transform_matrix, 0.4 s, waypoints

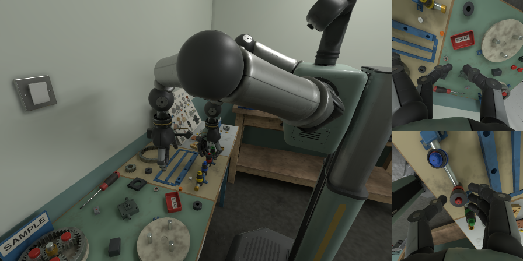R 418 80 75, 0 -1 -100, 98 -19 1, 42, tips 0 -31 145, 23 29 146, 0 29 147, -23 29 147. L 468 361 172, -1 0 -100, -43 90 1, 20, tips 0 19 145, 23 -102 129, 0 -18 147, -23 -102 129. Base. Camera 120 790 553, 43 -80 -42, -88 -48 3
right matrix: 0.195 0.981 0.004 0.418 0.981 -0.195 -0.013 0.080 -0.012 0.006 -1.000 0.075; gripper: 0.042; thumb: 0.000 -0.031 0.145; index: 0.023 0.029 0.146; middle: 0.000 0.029 0.147; ring: -0.023 0.029 0.147
left matrix: -0.905 -0.426 -0.008 0.468 -0.426 0.905 0.003 0.361 0.006 0.006 -1.000 0.172; gripper: 0.020; thumb: 0.000 0.019 0.145; index: 0.023 -0.102 0.129; middle: 0.000 -0.018 0.147; ring: -0.023 -0.102 0.129
base: 0.000 0.000 0.000

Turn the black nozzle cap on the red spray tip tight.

right matrix: 0.210 0.978 0.011 0.418 0.978 -0.210 -0.012 0.080 -0.010 0.013 -1.000 0.074; gripper: 0.028; thumb: 0.000 -0.022 0.145; index: 0.023 0.021 0.146; middle: 0.000 0.020 0.147; ring: -0.023 0.020 0.147
left matrix: -0.905 -0.426 -0.008 0.469 -0.426 0.905 0.004 0.361 0.005 0.007 -1.000 0.172; thumb: 0.000 0.020 0.145; index: 0.023 -0.103 0.130
